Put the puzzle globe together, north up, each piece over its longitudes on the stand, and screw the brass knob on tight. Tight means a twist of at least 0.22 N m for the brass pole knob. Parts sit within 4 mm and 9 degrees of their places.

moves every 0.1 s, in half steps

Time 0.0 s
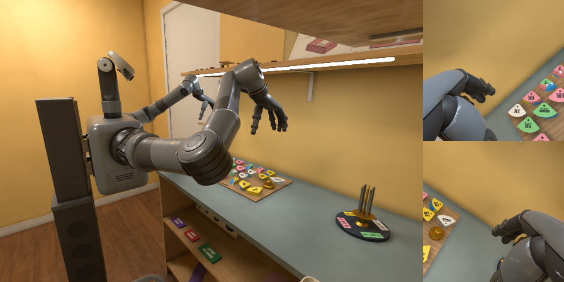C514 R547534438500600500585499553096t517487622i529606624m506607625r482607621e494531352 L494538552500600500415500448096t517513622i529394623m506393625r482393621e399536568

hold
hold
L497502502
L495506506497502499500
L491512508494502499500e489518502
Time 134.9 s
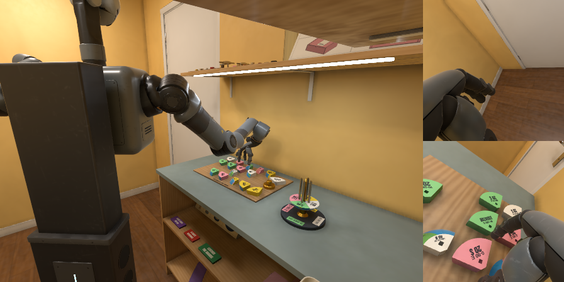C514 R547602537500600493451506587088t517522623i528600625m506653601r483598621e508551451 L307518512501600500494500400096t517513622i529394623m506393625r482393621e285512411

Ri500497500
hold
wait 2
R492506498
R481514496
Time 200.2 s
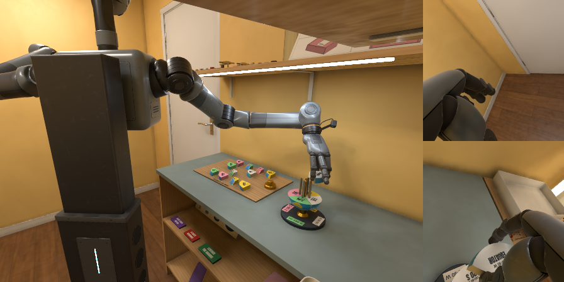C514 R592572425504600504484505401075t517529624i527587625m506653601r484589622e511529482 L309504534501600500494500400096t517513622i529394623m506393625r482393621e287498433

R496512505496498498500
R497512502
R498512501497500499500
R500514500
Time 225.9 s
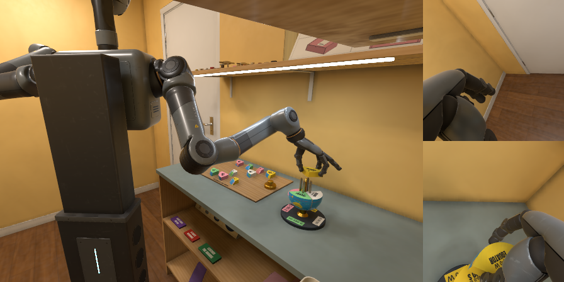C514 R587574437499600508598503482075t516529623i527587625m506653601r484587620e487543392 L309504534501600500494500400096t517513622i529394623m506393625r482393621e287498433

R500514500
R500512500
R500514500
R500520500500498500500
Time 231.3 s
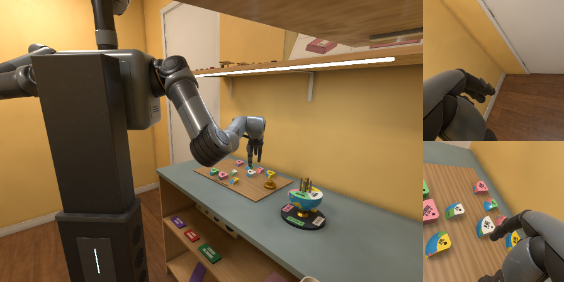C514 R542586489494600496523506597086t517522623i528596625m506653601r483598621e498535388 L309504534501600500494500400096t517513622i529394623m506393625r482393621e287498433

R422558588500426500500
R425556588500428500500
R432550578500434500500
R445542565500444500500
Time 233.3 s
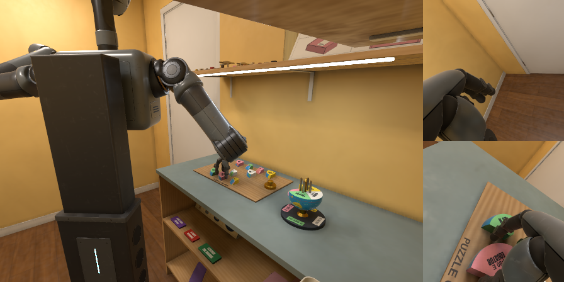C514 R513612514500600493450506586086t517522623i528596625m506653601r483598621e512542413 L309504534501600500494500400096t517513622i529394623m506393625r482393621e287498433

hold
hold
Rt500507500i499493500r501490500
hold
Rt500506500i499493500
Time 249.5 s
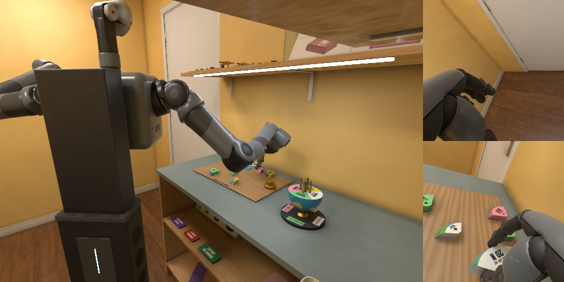C514 R557598512471596504491493599071t517530623i527581625m506653601r484584620e518555419 L309520534501600500494500400096t517513622i529394623m506393625r482393621e287515433

R527464426503580501500
R525464427500580500500e423518420
R526464429500582500500e418522440
R527464430501582502500e417524460
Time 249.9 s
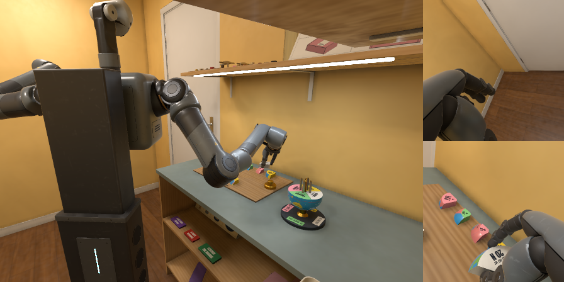C514 R563590496480596521550491586071t517530623i527581625m506653601r484584620e501559400 L309520534501600500494500400096t517513622i529394623m506393625r482393621e287515433

R526466429501582502500e419526481
R524468430500582500500e424530499
R524468430500582500500e442522504
R526466431500580500500e466508497
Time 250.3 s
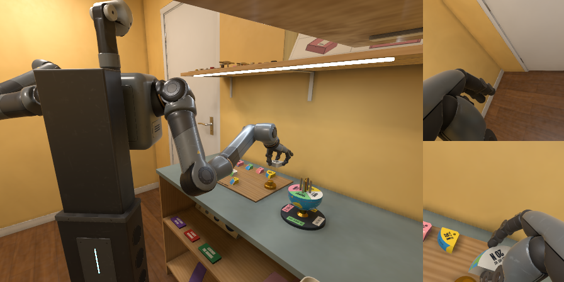C514 R570582480497595531591491540071t517530623i527581625m506653601r484584620e485564397 L309520534501600500494500400096t517513622i529394623m506393625r482393621e287515433

R526468431498580501500e486500497
R526470431498582501500e504498499
R525472434497582499500e516504513
R526474436497582499500e522518539
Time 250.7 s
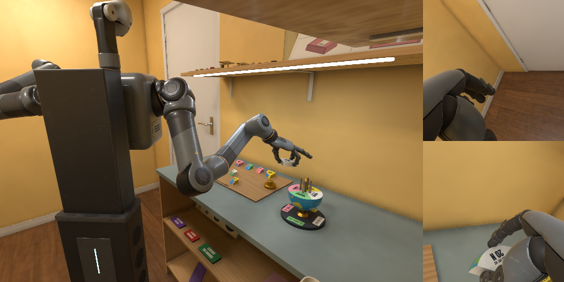C514 R576574464515595527597490479071t517530623i527581625m506653601r484584620e484565397 L309520534501600500494500400096t517513622i529394623m506393625r482393621e287515433

R529480436498582501500e521530566
R527490437498582501500e527526571
R527498437498582501500e538516566
R528502435498582501500e546508563
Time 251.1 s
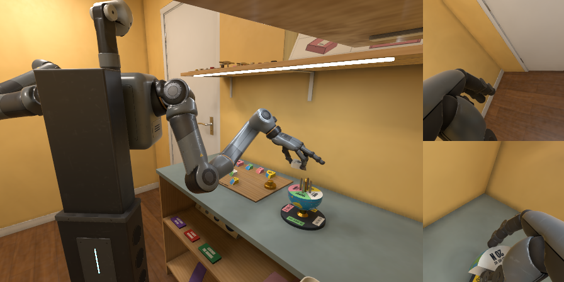C514 R583570449529595513566490426071t517530623i527581625m506653601r484584620e490569411 L309520534501600500494500400096t517513622i529394623m506393625r482393621e287515433

R529502434498584501500e549504568
R531500435498584501500e549504595
R529504444497578502500e543502611
R525508449498570504500e544492606
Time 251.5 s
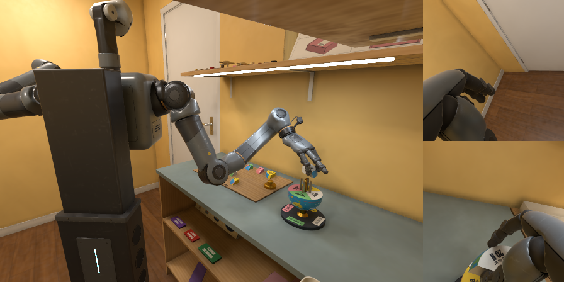C514 R589570434532595494511490401071t517530623i527581625m506653601r484584620e499570429 L309520534501600500494500400096t517513622i529394623m506393625r482393621e287515433

R522508461499554503500e537486582
R515510473498538501500e527484557
R507510485498522501500e515490536
Re503496522
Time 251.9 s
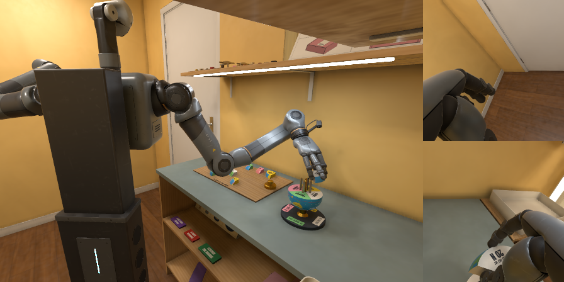C514 R593572426527595484480489403071t517530623i527581625m506653601r484584620e505568442 L309520534501600500494500400096t517513622i529394623m506393625r482393621e287515433

R499502503
R499502503500500500500
hold
hold
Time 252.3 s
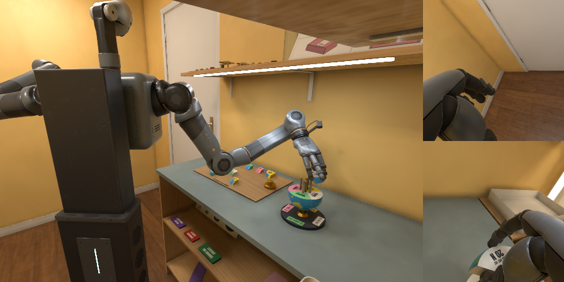C514 R592573426527595484480489403071t517530623i527581625m506653601r484584620e505568444 L309520534501600500494500400096t517513622i529394623m506393625r482393621e287515433

R499506498499500503500
R496510498498500504500e496502512
R496510498496500505500e492502517
R497512499e493502515
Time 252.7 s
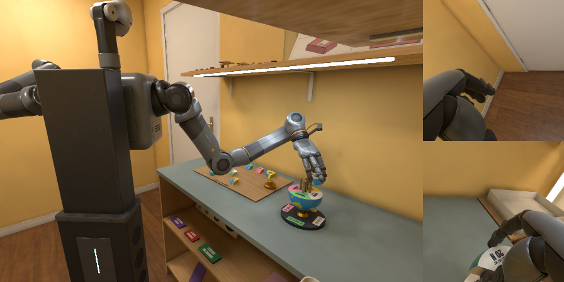C514 R592575426524595482480487403071t517530623i527581625m506653601r484584620e504568446 L309520534501600500494500400096t517513622i529394623m506393625r482393621e287515433

R497512499e493502515
R500514500e491502516
R500526500e488502521
R500540500e483504524
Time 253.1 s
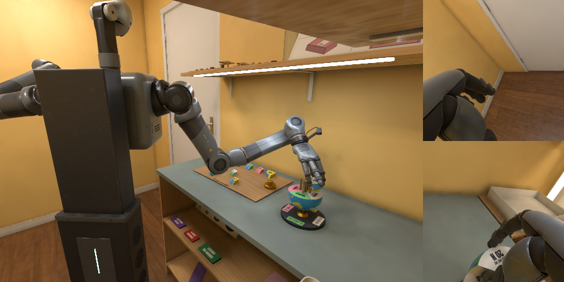C514 R591580426524595482480487403070t517530623i527581625m506653601r484584620e502568449 L309520534501600500494500400096t517513622i529394623m506393625r482393621e287515433

R500544500e483504524
R500540500e486504515
R500528500
R500516500
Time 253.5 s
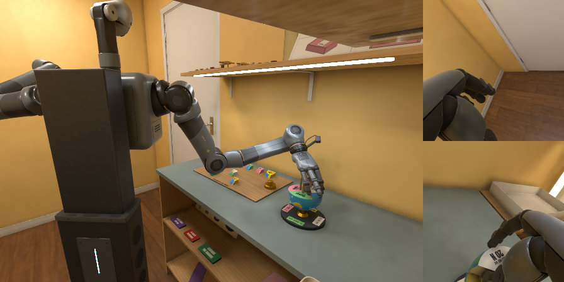C514 R592587426524595482480487403070t517530623i527581625m506653601r484584620e499569453 L309520534501600500494500400096t517513622i529394623m506393625r482393621e287515433

hold
hold
Rt500500501i500500499r500502501
Rt500501500
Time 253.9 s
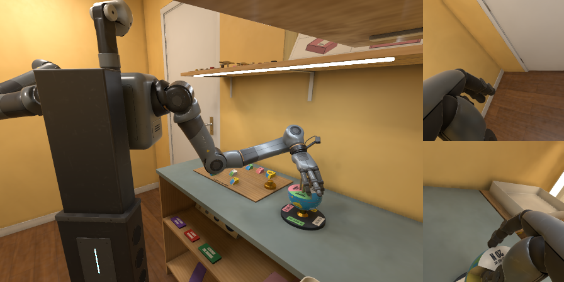C514 R592588426524595482480487403071t516530624i527582625m506653601r484585621e499569453 L309520534501600500494500400096t517513622i529394623m506393625r482393621e287515433

Rt501504500r500503502
Rt502507498i500498500
R500498500i500496500r500499501
Rt501505498i499495501r500497499
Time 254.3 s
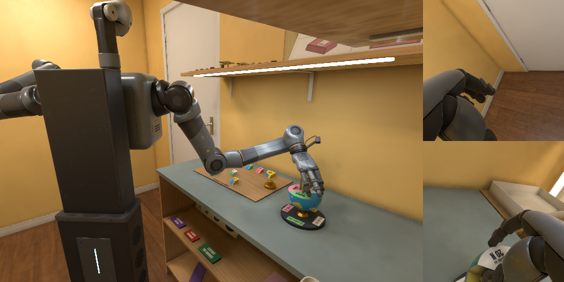C514 R592588426524595482480487403070t517531623i527583624m506653601r484587622e499569453 L309520534501600500494500400096t517513622i529394623m506393625r482393621e287515433

hold
hold
Rt500486500i501511499r499510500
Rt500479500i501515499r499513499
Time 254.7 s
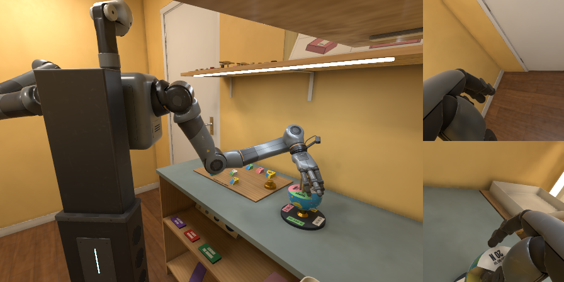C514 R592587426524595482480487403079t517525623i527587625m506653601r483591622e499569453 L309520534501600500494500400096t517513622i529394623m506393625r482393621e287515433

Rt501480500i501515498r499515498
Rt500495500i500503499r500505500
Rt499508500i500496500r500498501
Rt499511500i499494501r500495501
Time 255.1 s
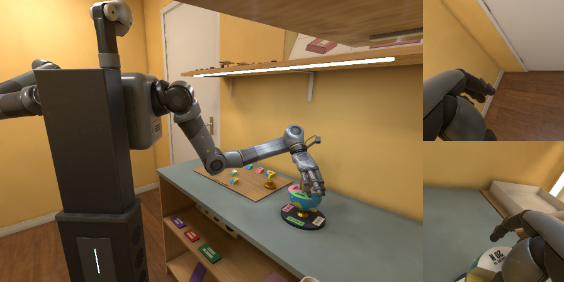C514 R592587426524595482480487403089t517517623i528593624m506653601r483598621e499569453 L309520534501600500494500400096t517513622i529394623m506393625r482393621e287515433

hold
Rt500503500
hold
hold
R499490498
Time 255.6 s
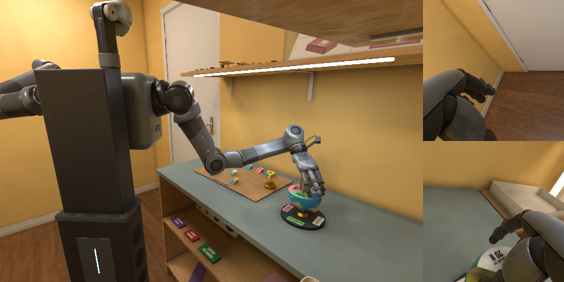C514 R592587426524595482480487403083t517522623i528590625m506653601r483596621e499569453 L309520534501600500494500400096t517513622i529394623m506393625r482393621e287515433

R499476498e505496514
R500458500
R499444503500498500500
R500438510500486500500
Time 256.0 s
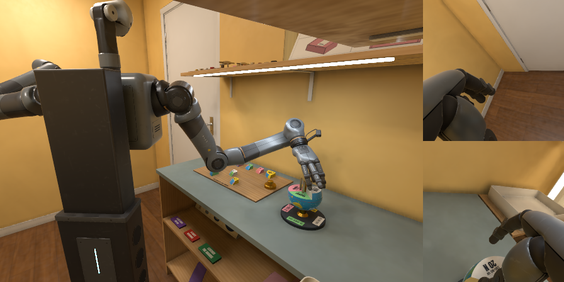C514 R591579426525595482481487403083t517522623i528590625m506653601r483596621e501568455 L309520534501600500494500400096t517513622i529394623m506393625r482393621e287515433

R496444519499472503500
R494462533499454503500
R493480546501440502500
R493490553501428502500
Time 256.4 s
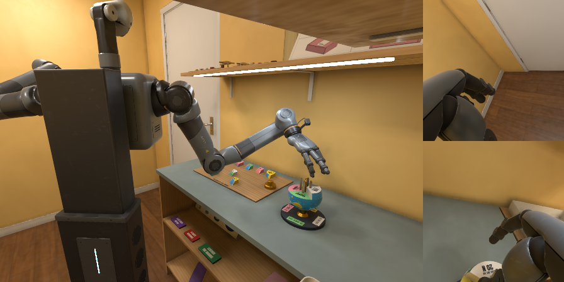C514 R591570434527596491514487402083t517522623i528590625m506653601r483596621e495571454 L309520534501600500494500400096t517513622i529394623m506393625r482393621e287515433

R494496558499422503500e448522470
R494500558499420503500e453520464
R495502559499418503500e463516465
R495502559498418504500e473510465
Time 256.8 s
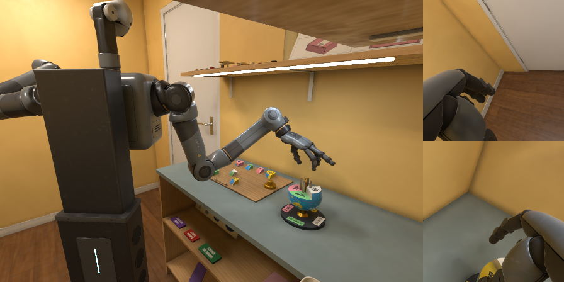C514 R589570447525596508568488428083t517522623i528590625m506653601r483596621e485575446 L309520534501600500494500400096t517513622i529394623m506393625r482393621e287515433

R496502561498420504500e484506463
R496508561499420503500e492504460
R496514561499418503500e499502457
R496524561498418501500e507498454
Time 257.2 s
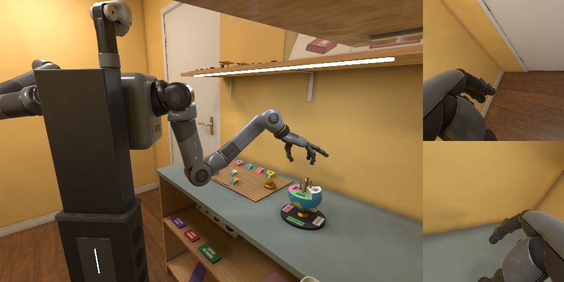C514 R587571461515597518598489482083t517522623i528590625m506653601r483596621e483576438 L309520534501600500494500400096t517513622i529394623m506393625r482393621e287515433

R498532560498420501500
R498540560497420502500
R497542563498418501500
R497544563498418501500
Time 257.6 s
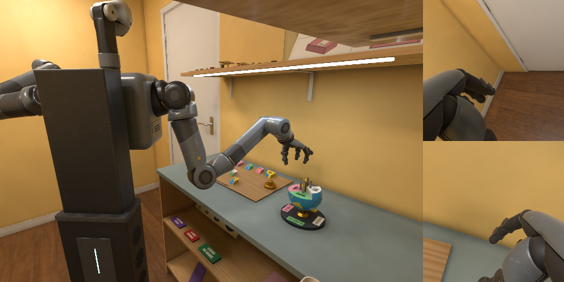C514 R586579475502598521590490543083t517522623i528590625m506653601r483596621e488574428 L309520534501600500494500400096t517513622i529394623m506393625r482393621e287515433

R497544563498420501500
R497544563497420499500
R497544563497418499500e569470506
R497544563497418499500e574464522
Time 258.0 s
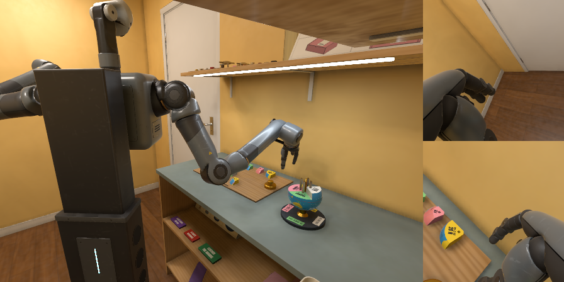C514 R584589489490598515548491588083t517522623i528590625m506653601r483596621e502569425 L309520534501600500494500400096t517513622i529394623m506393625r482393621e287515433

R497542566499418498500e577458534
R497542566499420498500e577450549
R497542563499422498500e575444567
R497536556501428497500e565440577
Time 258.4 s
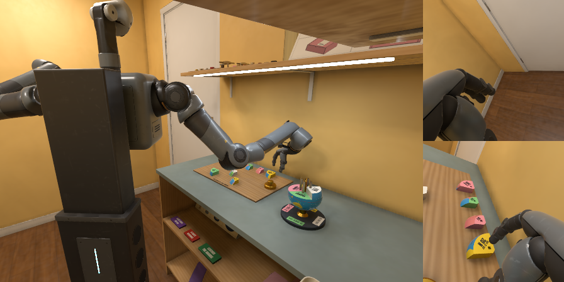C514 R583599503485599506487492599083t517522623i528590625m506653601r483596621e519558436 L309520534501600500494500400096t517513622i529394623m506393625r482393621e287515433

R497530548501440497500
R498520533501458497500
R498512518501474497500
R498504508501488497500
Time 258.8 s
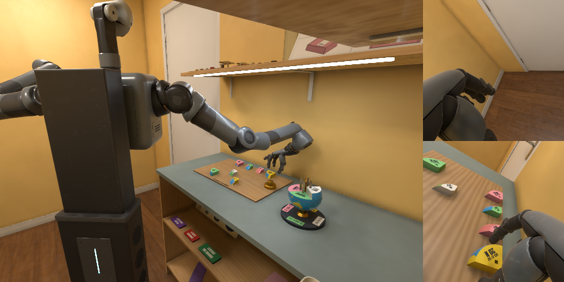C514 R582604511485599501454492588083t517522623i528590625m506653601r483596621e527547450 L309520535501600500494500400096t517513622i529394623m506393625r482393621e287515433

hold
R501500497500500500500
hold
hold
